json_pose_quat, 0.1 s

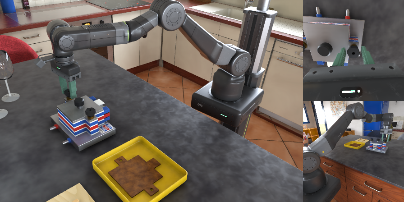R 708 -337 123, 0 0 -100, 2 -100 0, 42. Base. Camera 1164 431 628, -66 -54 -53, -65 76 4
{"arm": {"position": [0.708, -0.337, 0.123], "rotation": [0.000, 1.000, 0.008, 0.001], "gripper": 0.042}, "base": [0.000, 0.000, 0.000]}

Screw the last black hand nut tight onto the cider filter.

{"arm": {"position": [0.707, -0.337, 0.123], "rotation": [-0.001, 0.966, 0.258, 0.001]}}
